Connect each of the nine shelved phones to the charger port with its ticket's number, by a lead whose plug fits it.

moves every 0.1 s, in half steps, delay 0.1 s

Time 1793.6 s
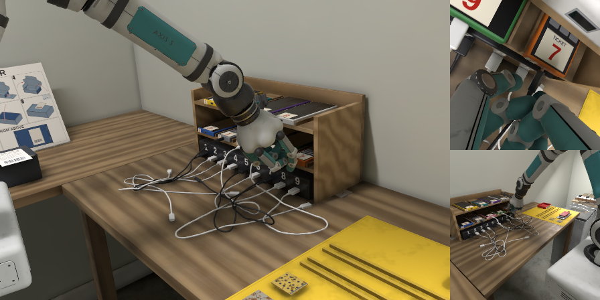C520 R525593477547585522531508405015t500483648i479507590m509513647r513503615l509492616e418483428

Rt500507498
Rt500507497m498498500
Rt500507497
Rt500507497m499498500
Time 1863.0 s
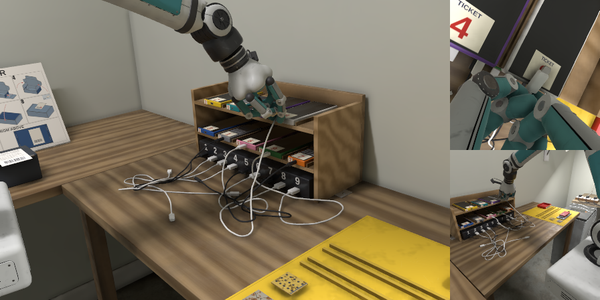C520 R523569489550586512532495405006t500492638i479507590m506508646r514502615l510491616e410480430

Rt500496501
hold
Rt500506497m498497498
Rt500506498
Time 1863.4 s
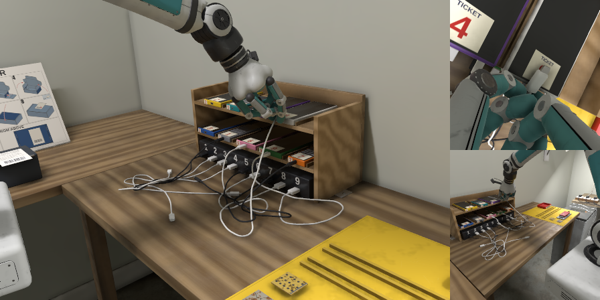C520 R523569489550586512532495405007t500489638i479507590m506508646r514502615l510491616e410480430

hold
Rt500505498
Rt500506497m499497499
Rt500506497m500497499
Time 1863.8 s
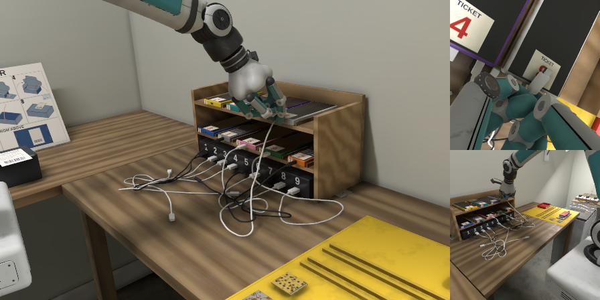C520 R523569489550586512532495405004t500494637i479507590m505509646r514502615l510491616e410480430

Rt500507496m501496499
Rt500507496m501495499
hold
hold
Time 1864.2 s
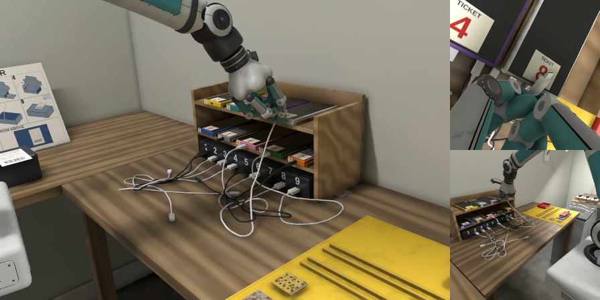C520 R523569489550586512532495405004t500497637i479507590m507510648r514502615l510491616e410480430

hold
hold
hold
hold
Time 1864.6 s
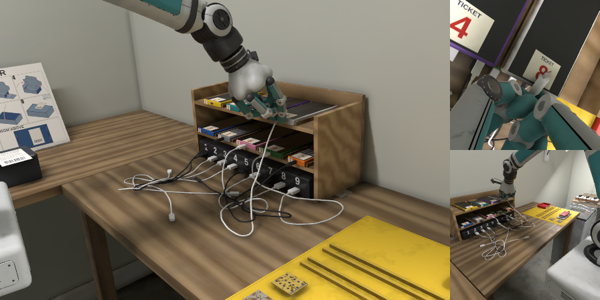C520 R523569489550586512532495405003t500497637i479507590m508509648r514502615l510492616e410480430

Rt500496501m500503500
Rl502504496
Rt500496501m499504500
Rt500496501m501503500
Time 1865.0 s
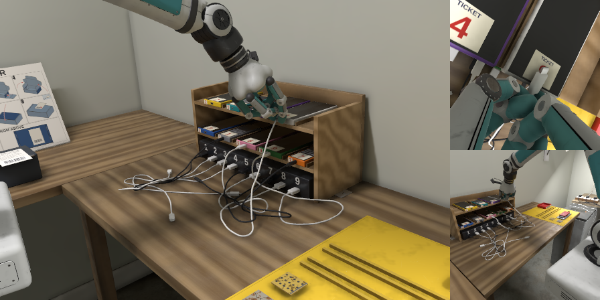C520 R523569489550586512532495405006t500494638i479507590m507511648r514502615l509491616e410480430

Rt500496501m502502500
Rt500496501m502500499
Rt500496501m500498499
Rt500496501
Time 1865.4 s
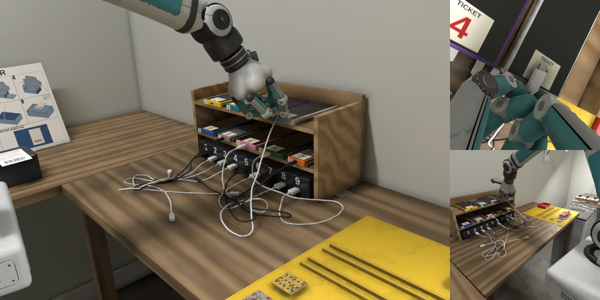C520 R523569489550586512532495405011t500489639i479507590m509513647r514502615l509491616e410480430

Rt500496501
Rt500496501
Rt500496501
Rt500496501
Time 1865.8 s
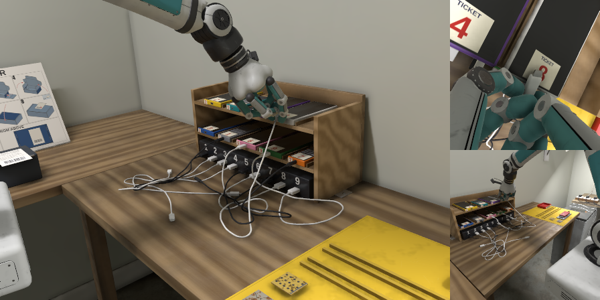C520 R523569489550586512532495405013t500484640i479507590m508511647r514502615l509491616e410480430

Rt500498500
hold
Rt500498500
Rt500500499
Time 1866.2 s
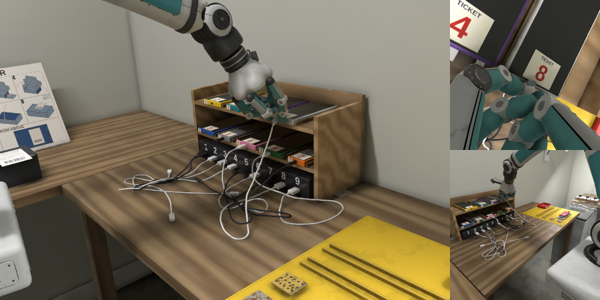C520 R523569489550586512532495405015t500482640i479507590m508511647r514502615l509491616e410480430

Rt500501499
Rt500502499
Rt500502499
R497498496t500502500r497486487l506513486
